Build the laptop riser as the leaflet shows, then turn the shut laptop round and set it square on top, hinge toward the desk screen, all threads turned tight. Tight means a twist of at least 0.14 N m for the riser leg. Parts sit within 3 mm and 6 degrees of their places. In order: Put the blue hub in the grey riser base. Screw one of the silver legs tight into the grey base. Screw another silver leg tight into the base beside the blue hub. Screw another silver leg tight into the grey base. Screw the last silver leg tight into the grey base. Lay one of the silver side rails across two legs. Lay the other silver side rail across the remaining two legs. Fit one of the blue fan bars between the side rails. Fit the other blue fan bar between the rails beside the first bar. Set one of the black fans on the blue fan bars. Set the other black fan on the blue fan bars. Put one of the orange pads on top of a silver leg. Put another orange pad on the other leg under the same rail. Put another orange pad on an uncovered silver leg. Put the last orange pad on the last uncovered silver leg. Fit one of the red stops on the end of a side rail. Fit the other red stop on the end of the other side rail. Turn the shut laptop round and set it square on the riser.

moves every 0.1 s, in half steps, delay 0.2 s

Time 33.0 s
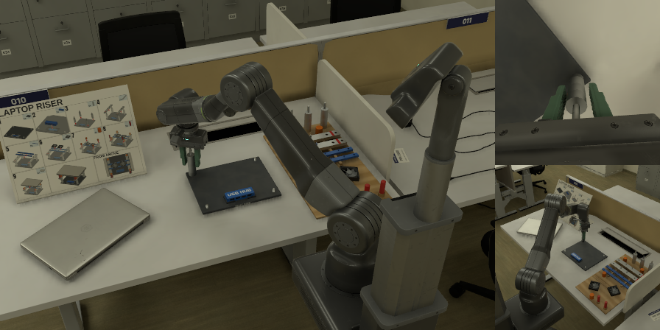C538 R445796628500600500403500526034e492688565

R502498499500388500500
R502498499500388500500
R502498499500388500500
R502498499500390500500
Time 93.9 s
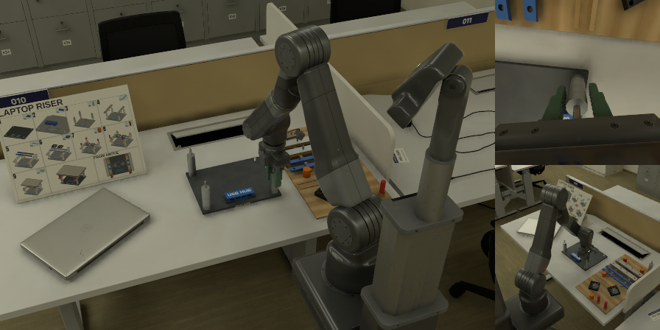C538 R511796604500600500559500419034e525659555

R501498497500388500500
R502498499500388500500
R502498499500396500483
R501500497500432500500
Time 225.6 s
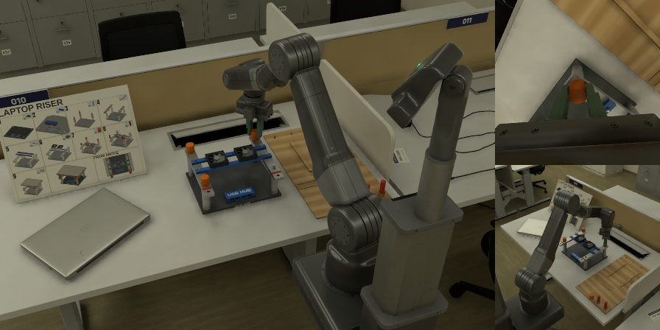C538 R497780645500600500587500451024e522671571

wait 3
R501498497
hold
hold
R501468497
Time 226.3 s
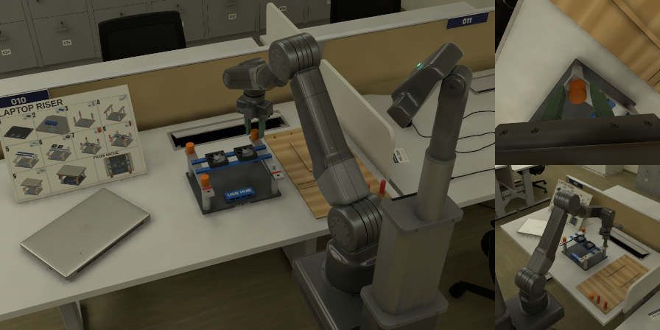C538 R497780645500600500587500451037e522671571

R508440493
R539438469
R576456442500500500503
R597476425
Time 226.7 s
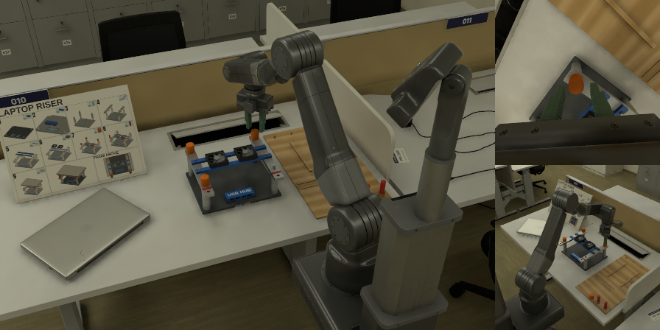C538 R498774645500600500587500451037e523669569

R603490418
R607498417
R607500417
R607500417
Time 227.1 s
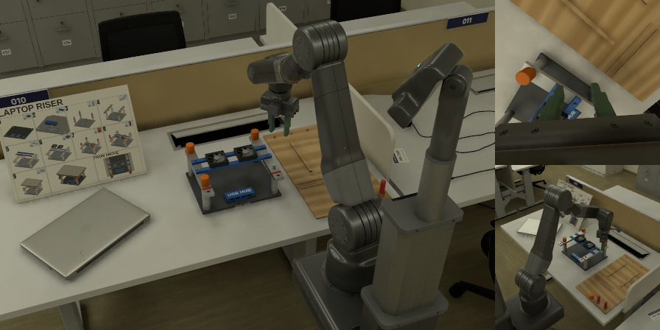C538 R519768628500600500587500451040e535657556

R603500418
R595506426
R582514435500500500503
R565524448
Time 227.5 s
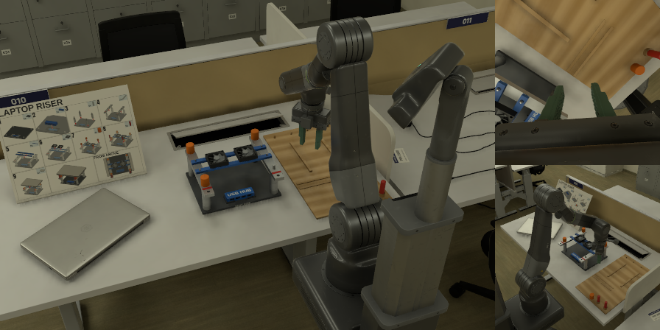C538 R542768611500600500587500451040e547649543

R552532458
R544540465
R541542469
R541544469
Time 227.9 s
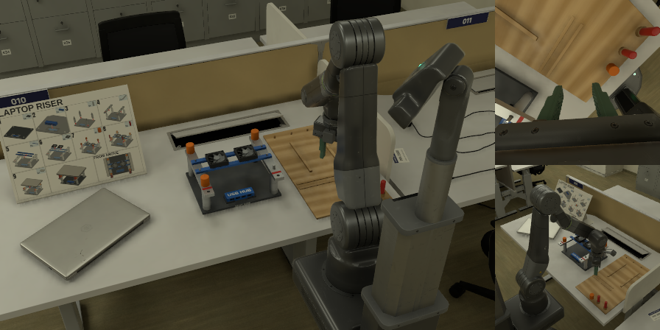C538 R555774600499600500587501451043e552647538

R542544466
R542544466
R541542467
R538538470
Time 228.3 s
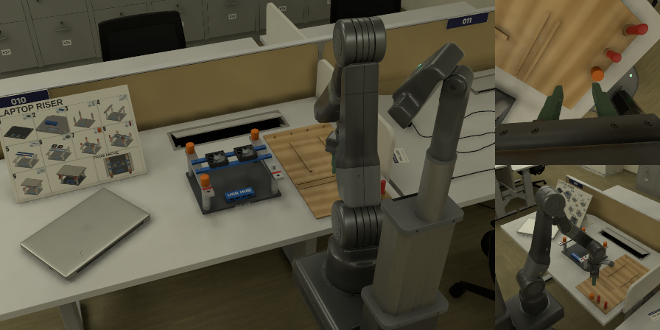C538 R563783594499600500587501451043e554648542

R531532475
R517520484
hold
hold
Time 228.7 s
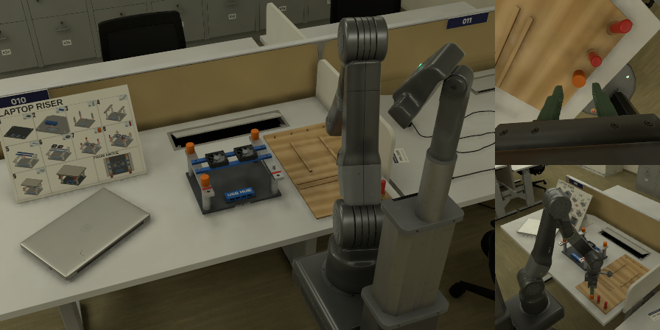C538 R572792588499600500587500451043e557650548

hold
hold
hold
R498500501
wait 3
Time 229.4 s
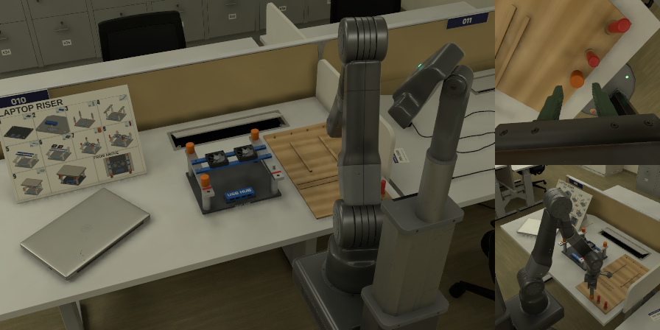C538 R572792588500600500587500451043e557650549

R499524498
R499548498
R500556500
R500546500
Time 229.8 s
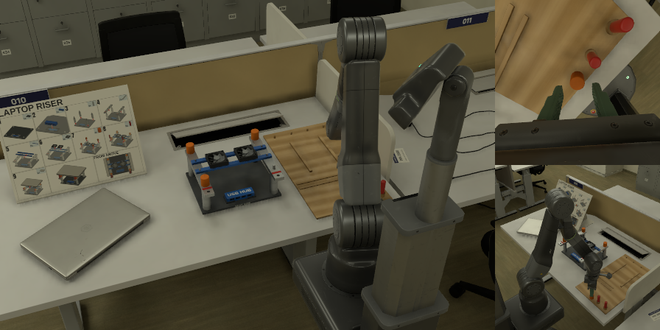C538 R572796588500600500587500451043e557651552

R499528498
R499512498502500499474
hold
R499500498
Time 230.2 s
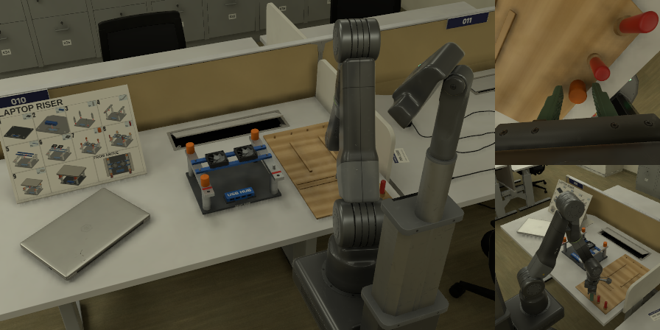C538 R571804588500600500587500451043e557657563

hold
hold
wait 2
R497472499500500500490
R490440502
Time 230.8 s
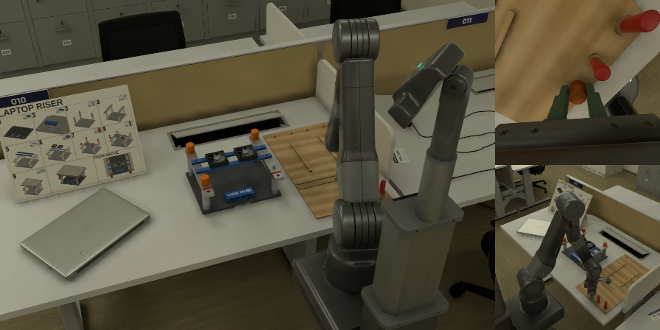C538 R571804588500600501587500451025e556658563

R466414507
R442404512
R425402517
R416410521
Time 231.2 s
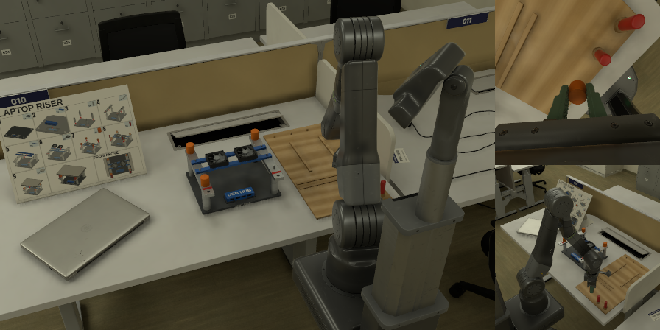C538 R567791589500600501587500451025e555651551

R401434527
R387458530
R378480534
R375496532
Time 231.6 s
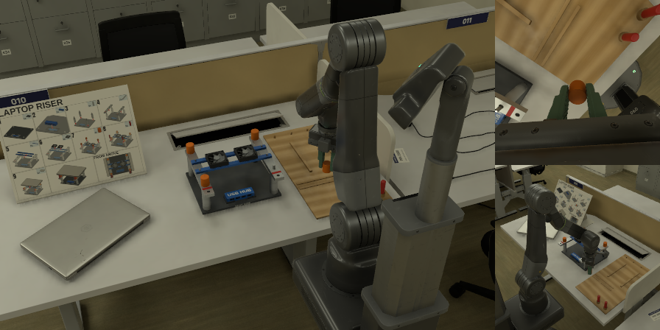C538 R547774594501600501587500451025e551646534

R377502532
R385504531
R415514523
R449524514
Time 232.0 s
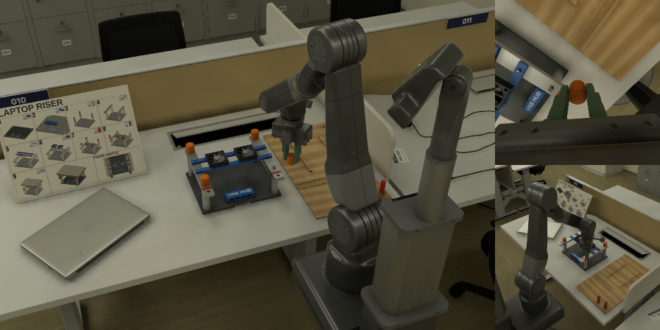C538 R521772601501600501587500451025e542648537

R479518506
hold
hold
hold
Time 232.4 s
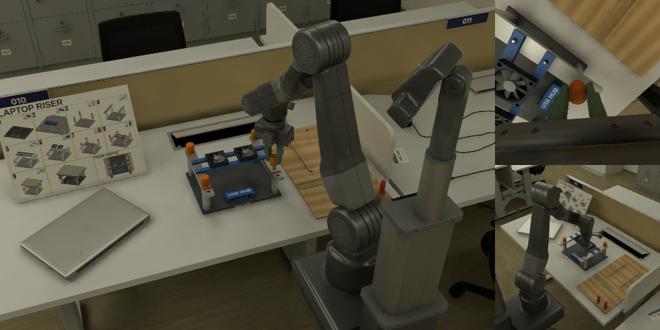C538 R511776604500600500587500451025e534651543

hold
hold
R504500499
hold
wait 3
